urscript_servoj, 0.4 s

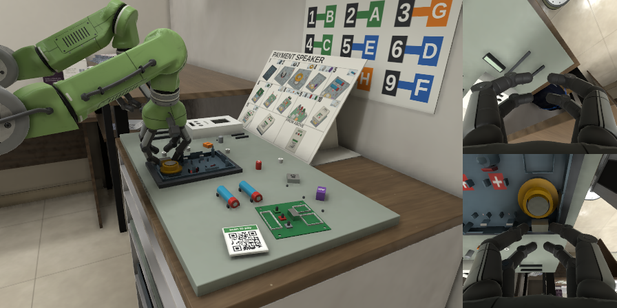R joints -20 -30 66 75 153 130 -25, 402 5 910, -1 35 -94, -100 -5 -1, 31, tips 18 -25 147, 18 22 146, -18 13 146, -18 -13 146. L joints 0 -52 83 86 116 141 80, 386 235 965, 13 15 -98, -75 67 0, 20, tips 18 18 131, 18 -18 131, -18 -18 130, -18 18 131. Torso joints 747. Base. Camera 272 -703 1184, 37 85 -36, 92 -40 1
servoj([-0.3430, -0.5191, 1.1479, 1.3019, 2.6693, 2.2650, -0.4298]) # right
rq_move(193) # right
set_thumb([0.018, -0.025, 0.147]) # right
set_index([0.018, 0.022, 0.146]) # right
set_middle([-0.018, 0.013, 0.146]) # right
set_ring([-0.018, -0.013, 0.146]) # right
servoj([0.0030, -0.9066, 1.4479, 1.5067, 2.0283, 2.4653, 1.3906]) # left
rq_move(215) # left
set_thumb([0.018, 0.018, 0.131]) # left
set_index([0.018, -0.018, 0.131]) # left
set_middle([-0.018, -0.018, 0.130]) # left
set_ring([-0.018, 0.018, 0.131]) # left
set_torso([0.747])
set_base([0.000, 0.000, 0.0000])

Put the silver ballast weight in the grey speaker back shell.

servoj([-0.3323, -0.5256, 1.1738, 1.3077, 2.6471, 2.2989, -0.4294]) # right
rq_move(179) # right
set_thumb([0.018, -0.023, 0.147]) # right
set_index([0.018, 0.031, 0.146]) # right
set_middle([-0.018, 0.022, 0.147]) # right
set_ring([-0.018, -0.022, 0.147]) # right
servoj([0.0029, -0.9087, 1.4478, 1.5092, 2.0282, 2.4651, 1.3908]) # left
set_index([0.018, -0.019, 0.130]) # left
set_ring([-0.018, 0.018, 0.130]) # left
set_base([0.000, 0.000, 0.0001])
